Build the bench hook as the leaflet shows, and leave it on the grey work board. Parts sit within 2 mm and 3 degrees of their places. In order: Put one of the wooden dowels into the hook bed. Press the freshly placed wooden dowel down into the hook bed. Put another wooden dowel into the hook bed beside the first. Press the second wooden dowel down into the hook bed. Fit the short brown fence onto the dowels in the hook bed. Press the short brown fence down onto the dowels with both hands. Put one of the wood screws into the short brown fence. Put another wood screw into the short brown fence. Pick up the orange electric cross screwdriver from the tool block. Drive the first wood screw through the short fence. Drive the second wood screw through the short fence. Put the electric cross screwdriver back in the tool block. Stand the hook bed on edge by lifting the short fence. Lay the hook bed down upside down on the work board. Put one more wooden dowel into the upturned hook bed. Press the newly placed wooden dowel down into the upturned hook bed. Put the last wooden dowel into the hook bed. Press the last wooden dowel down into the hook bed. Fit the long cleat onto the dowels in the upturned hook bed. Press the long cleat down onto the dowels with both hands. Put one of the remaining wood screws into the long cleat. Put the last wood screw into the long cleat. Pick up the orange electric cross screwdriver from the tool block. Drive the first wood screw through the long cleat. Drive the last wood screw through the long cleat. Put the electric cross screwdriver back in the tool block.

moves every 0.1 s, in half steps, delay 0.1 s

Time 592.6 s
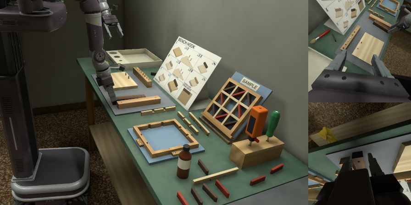C527 R460653549527596509468500595049e429529544 L452601652546574452428500430075e413491672

R498516499
R498510499
R500504500
hold
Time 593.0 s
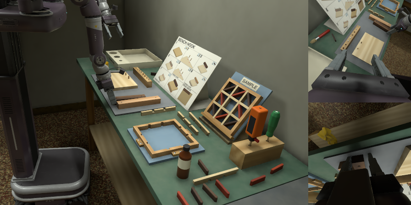C527 R460656549527596509468500595049e429533544 L452601652546574452428500430075e413491672

hold
R498498499500500500460
R498498499500500500460
R498498499500502500465
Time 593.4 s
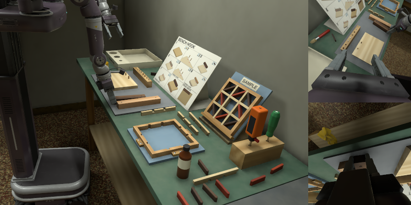C527 R460657549527596509468500595035e429533544 L452601652546574452428500430075e413491672

hold
hold
hold
R498498504501498498500
R498498508501496498500
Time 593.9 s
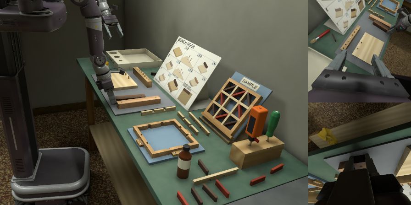C527 R460657549527596509469500595034e429533545 L452601652546574452428500430075e413491672

R499498515500494500500
R498498521500492500500
R497498523501492498500
R497498523501492498500
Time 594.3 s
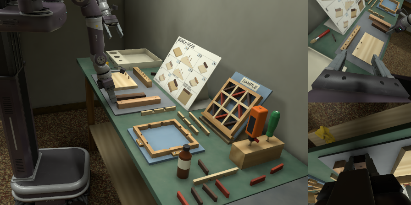C527 R459657553526596510464500593034e429533547 L452601652546574452428500430075e413491672

R500498518500492500500
R499498511500496500521
hold
R499498502
